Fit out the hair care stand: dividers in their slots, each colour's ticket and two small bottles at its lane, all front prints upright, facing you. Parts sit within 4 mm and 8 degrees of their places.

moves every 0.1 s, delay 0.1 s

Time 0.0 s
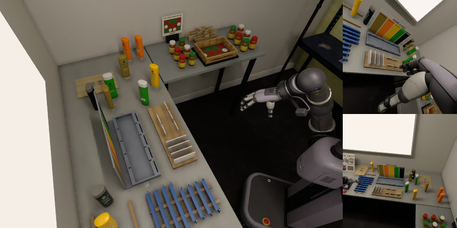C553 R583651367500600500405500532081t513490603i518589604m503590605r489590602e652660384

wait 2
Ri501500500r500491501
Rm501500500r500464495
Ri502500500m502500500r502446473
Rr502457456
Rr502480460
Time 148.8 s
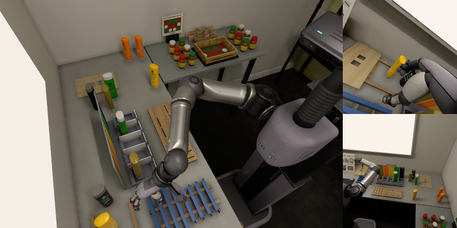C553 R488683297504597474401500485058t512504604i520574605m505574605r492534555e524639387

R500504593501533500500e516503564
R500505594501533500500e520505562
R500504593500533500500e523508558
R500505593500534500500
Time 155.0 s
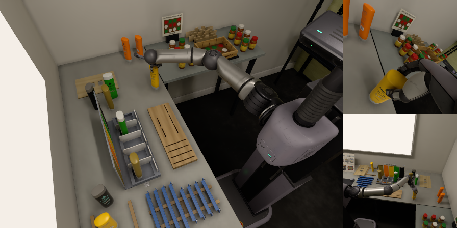C553 R480704486478597513550500587031t513517605i520561605m505560605r492534555e552653441

R501496499t503528490i498485496m499485495
R501491499r500500498
R501482497500499501500i499484496r500500498
R501473494500497501500r500500498
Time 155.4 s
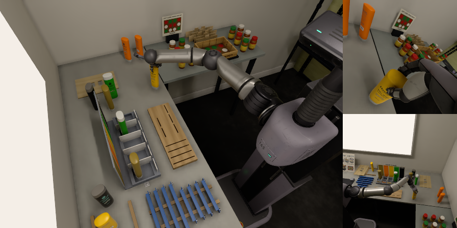C553 R480704486478597513550500587028t513520604i519560605m505560605r492534552e552653441

R500465486500492500500
R498459476500486500500i498485496r500500498
R497458463500478500500
R496458450500470500500
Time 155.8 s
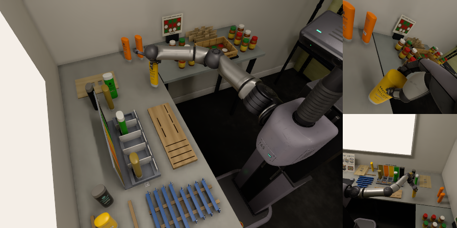C553 R480695483477597511544500590028t513519604i520560605m505559605r492534550e555653443

R495463438501462500500r500501498
R494469427501456500500
R493475420500451500500
R492479415500448500500
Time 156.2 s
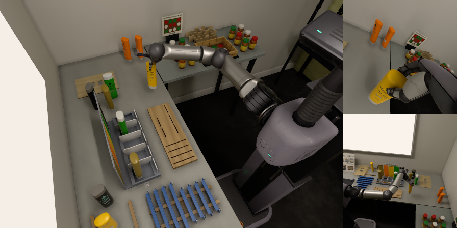C553 R478683463474597501503500600028t513519604i519560605m505559605r492535548e563656447

R491481412500447500500t502527491r500501499
R491482411500446500500
R491483411499446500500
R491483411499446500500
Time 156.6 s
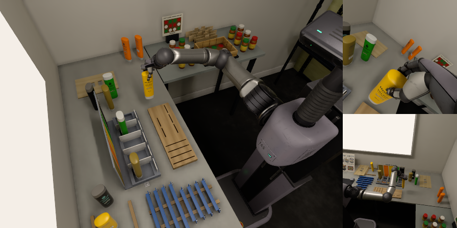C553 R476678440477597490456499590028t513519604i519560605m505559605r492536547e565658448

R490482411499446500500
R489482411499446500500
R484483413499446500500
R478483418499446500500
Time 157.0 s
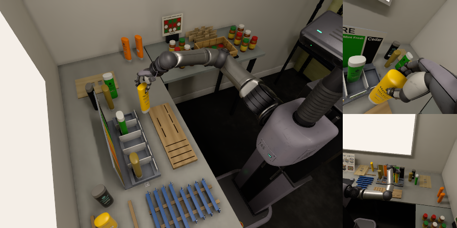C553 R473673413487597479415500552028t512519604i519560605m505559605r492536547e561655447

R472486426499448500500
R467493435499451500500
R464505447499457500500e460481466
R464520460499464501500
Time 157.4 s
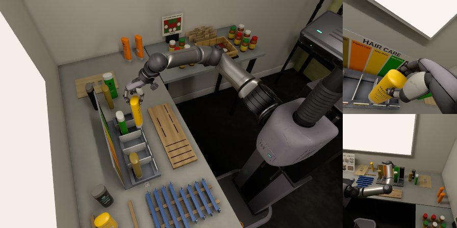C553 R467669389501597475400501499028t512519604i519560605m505559605r492536547e551646440

R467534472499473501500
R474547482499481501500
R483552489499488501500
R491553495
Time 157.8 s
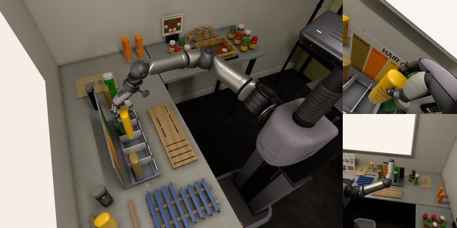C553 R457678379509597477406501466028t512519604i519560605m505559605r492536547e541644430

R497546498
R500535499
R501523499
hold
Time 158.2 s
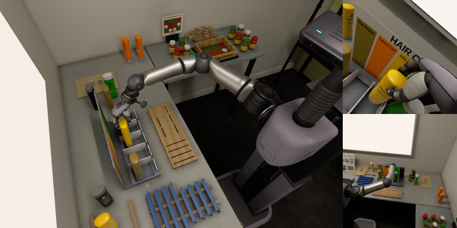C553 R454693378510597477408500461028t512519604i519560605m505559605r492536547e539647428

hold
hold
R502499500t501528490
hold
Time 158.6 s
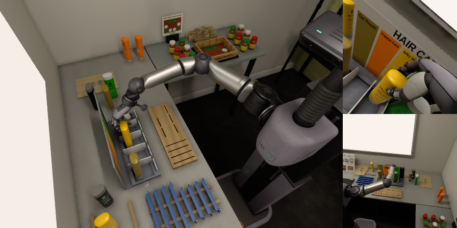C553 R454696377510597477408500461028t512519604i519560605m505559605r492536547e539648428

hold
R501501500
R500504500
R500508500500499500500
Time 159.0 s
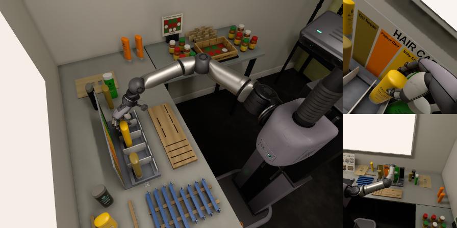C553 R454697378510597477408500461028t511519604i519559605m505560605r492536547e539648428

R499509500
R499510500
R499509500500499500500t504527491m500485494
R500508500
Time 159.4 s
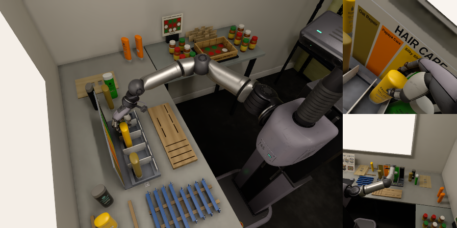C553 R454699378510597477408500460028t511519604i519559605m505560605r492536547e538649428

R501507500
hold
hold
hold
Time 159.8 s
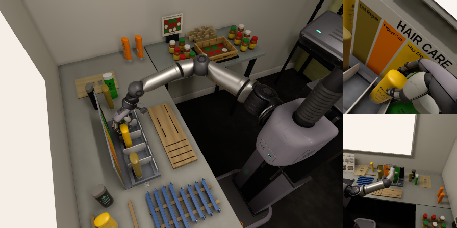C553 R453702378510597477409500459028t512519604i519559605m505559605r492536547e538650427

hold
R501501499t501515497i500493499m500493498
Rt499500500i500499500m500499500
R501500499t500499500i500501500m500501500
Rt500498500i499503500m500503500
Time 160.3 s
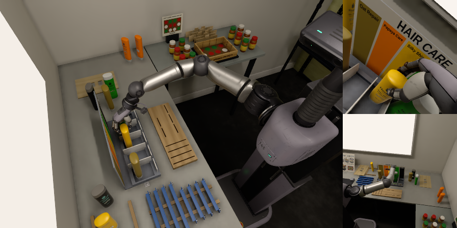C553 R453702378510597477409500460031t511517605i520560606m505560606r492536547e538650427

Rt500498500i500504500m500504500
Rt500492500i500508500m500508500r500499502
Rt501486500i500513500m500513500r500499504
Rt501489500i500510500m500510500r500499504
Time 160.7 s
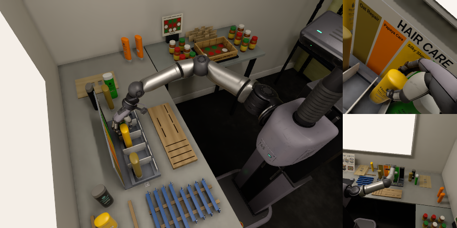C553 R453702378510597477409500460038t511514605i519565606m505565606r492536547e537650427

Rt501494500r500499505
Rr500499505
hold
hold
